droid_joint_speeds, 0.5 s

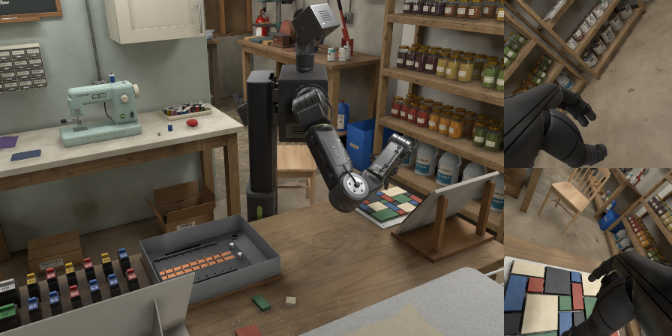R joints 26 48 -43 128 74 -73 -32, 344 -99 119, -1 1 -100, 1 100 1, 48, tips 12 -2 105, 13 80 105, 5 36 62, -8 34 56, -18 33 50. L joints -59 5 75 130 78 -69 -33, 100 491 126, -1 0 -100, -97 -23 1, 32, tips 13 -17 104, 20 -61 105, 5 -62 105, -9 -34 55, -18 -33 50. Torso joints 786. Base. Camera 56 -1605 837, -12 91 -41, 99 11 -3

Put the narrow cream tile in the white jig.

[0.08, 0.03, -0.08, -0.01, 0.04, 0.04, -0.01, 0.41, 0.000, 0.000, 0.000, 0.000, 0.000, 0.000, 0.000, 0.000, 0.000, 0.000, 0.000, 0.000, 0.000, 0.000, 0.000, 0.00, 0.00, 0.00, 0.00, 0.00, 0.00, 0.00, 0.61, 0.000, 0.000, 0.000, 0.000, 0.000, 0.000, 0.000, 0.000, 0.000, 0.000, 0.000, 0.000, 0.000, 0.000, 0.000, -0.001, 0.000, 0.000, 0.000]
